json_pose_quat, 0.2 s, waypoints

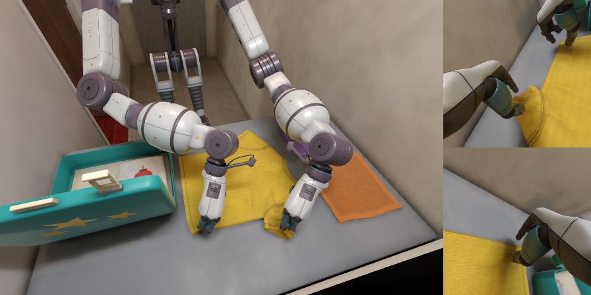R 846 -64 57, -1 -20 -98, 88 -46 9, 21, tips 21 29 153, 22 87 155, 9 55 93. L 920 173 63, 3 -5 -100, -68 73 -6, 21, tips 21 -29 154, 22 -87 155, 9 -54 93. Base. Camera 1086 -107 690, -61 21 -76, 31 95 2
{"right": {"position": [0.846, -0.064, 0.057], "rotation": [0.084, 0.852, 0.513, -0.057], "gripper": 0.021, "thumb": [0.021, 0.029, 0.153], "index": [0.022, 0.087, 0.155], "middle": [0.009, 0.055, 0.093]}, "left": {"position": [0.920, 0.173, 0.063], "rotation": [0.007, -0.367, 0.930, -0.028], "gripper": 0.021, "thumb": [0.021, -0.029, 0.154], "index": [0.022, -0.087, 0.155], "middle": [0.009, -0.054, 0.093]}, "base": [0.000, 0.000, 0.000]}

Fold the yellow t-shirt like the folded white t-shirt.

{"right": {"position": [0.848, -0.073, 0.055], "rotation": [0.079, 0.781, 0.615, -0.067], "gripper": 0.020, "thumb": [0.021, 0.030, 0.153], "middle": [0.008, 0.055, 0.093]}, "left": {"position": [0.922, 0.167, 0.063], "rotation": [0.003, -0.423, 0.906, -0.008], "thumb": [0.021, -0.030, 0.154], "index": [0.022, -0.088, 0.155], "middle": [0.009, -0.054, 0.092]}}
